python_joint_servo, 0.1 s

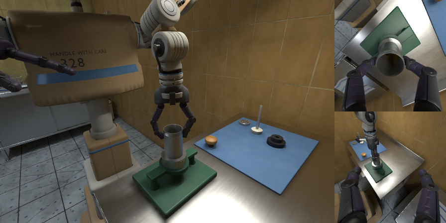R joints 67 55 -32 142 -70 -5 -154, 379 -135 369, 50 71 -50, 82 -57 1, 126, tips 0 -74 146, 0 74 147. L joints 114 2 -127 84 -56 27 51, 429 119 174, 0 0 -100, 53 85 0, 49, tips 0 33 146, 0 -33 146. Torso joints 593. Base. Camera 764 -111 414, -78 50 -38, 55 83 -4
right.servo_j([1.161, 0.961, -0.551, 2.483, -1.228, -0.095, -2.696])
right.gripper.move(0.126)
right.move_thumb(0.000, -0.074, 0.146)
right.move_index(0.000, 0.074, 0.147)
left.servo_j([1.998, 0.036, -2.224, 1.470, -0.973, 0.474, 0.885])
left.gripper.move(0.049)
left.move_thumb(0.000, 0.033, 0.146)
left.move_index(0.000, -0.033, 0.146)
torso.move(0.593)
base.move(0.000, 0.000, 0.000)

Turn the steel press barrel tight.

right.servo_j([1.164, 0.960, -0.552, 2.484, -1.230, -0.094, -2.693])
left.servo_j([2.006, 0.032, -2.236, 1.470, -0.960, 0.484, 0.402])
left.gripper.move(0.034)
left.move_thumb(0.000, 0.014, 0.141)
left.move_index(0.000, -0.005, 0.138)
